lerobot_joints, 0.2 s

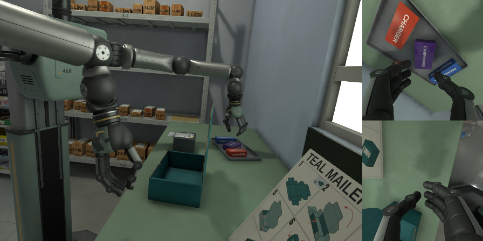R joints 101 49 -108 123 -72 -18 -48, 516 -221 939, 34 -1 -94, -82 -50 -29, 5, tips 0 -12 145, 23 11 146, 0 10 146, -23 10 147. L joints 83 49 -83 46 -82 -16 67, 627 573 912, 8 21 -97, -95 31 -1, 47, tips 0 33 145, 23 -32 146, 0 -32 146, -23 -32 147. Torso joints 743. Base. Camera 819 -613 1218, -38 89 -23, 91 41 7
{"right_j1.pos": 100.7, "right_j2.pos": 49.3, "right_j3.pos": -107.7, "right_j4.pos": 122.9, "right_j5.pos": -72.5, "right_j6.pos": -18.5, "right_j7.pos": -48.0, "right_grip.pos": 4, "right_thumb_x.pos": 0.0, "right_thumb_y.pos": -12.2, "right_thumb_z.pos": 144.9, "right_index_x.pos": 23.0, "right_index_y.pos": 10.5, "right_index_z.pos": 146.4, "right_middle_x.pos": 0.0, "right_middle_y.pos": 10.3, "right_middle_z.pos": 146.2, "right_ring_x.pos": -23.0, "right_ring_y.pos": 10.4, "right_ring_z.pos": 146.9, "left_j1.pos": 83.0, "left_j2.pos": 49.2, "left_j3.pos": -82.8, "left_j4.pos": 45.6, "left_j5.pos": -82.5, "left_j6.pos": -16.5, "left_j7.pos": 67.2, "left_grip.pos": 38, "left_thumb_x.pos": 0.0, "left_thumb_y.pos": 33.0, "left_thumb_z.pos": 144.9, "left_index_x.pos": 23.0, "left_index_y.pos": -32.1, "left_index_z.pos": 146.5, "left_middle_x.pos": 0.0, "left_middle_y.pos": -32.1, "left_middle_z.pos": 146.3, "left_ring_x.pos": -23.0, "left_ring_y.pos": -32.0, "left_ring_z.pos": 146.8, "t1.pos": 742.5, "forward.pos": 0.0, "left.pos": 0.0, "turn_left.pos": 0.0}

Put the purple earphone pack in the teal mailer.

{"right_j1.pos": 100.7, "right_j2.pos": 49.3, "right_j3.pos": -107.7, "right_j4.pos": 122.9, "right_j5.pos": -72.5, "right_j6.pos": -18.5, "right_j7.pos": -48.0, "right_grip.pos": 4, "right_thumb_x.pos": 0.0, "right_thumb_y.pos": -12.6, "right_thumb_z.pos": 144.5, "right_index_x.pos": 23.0, "right_index_y.pos": 10.8, "right_index_z.pos": 146.5, "right_middle_x.pos": 0.0, "right_middle_y.pos": 10.5, "right_middle_z.pos": 146.3, "right_ring_x.pos": -23.0, "right_ring_y.pos": 10.8, "right_ring_z.pos": 146.7, "left_j1.pos": 82.9, "left_j2.pos": 49.3, "left_j3.pos": -82.8, "left_j4.pos": 45.7, "left_j5.pos": -82.4, "left_j6.pos": -16.5, "left_j7.pos": 67.2, "left_grip.pos": 55, "left_thumb_x.pos": 0.0, "left_thumb_y.pos": 45.6, "left_thumb_z.pos": 144.9, "left_index_x.pos": 23.0, "left_index_y.pos": -43.6, "left_index_z.pos": 146.5, "left_middle_x.pos": 0.0, "left_middle_y.pos": -43.6, "left_middle_z.pos": 146.3, "left_ring_x.pos": -23.0, "left_ring_y.pos": -44.1, "left_ring_z.pos": 146.8, "t1.pos": 742.5, "forward.pos": -0.1, "left.pos": -0.1, "turn_left.pos": 0.0}
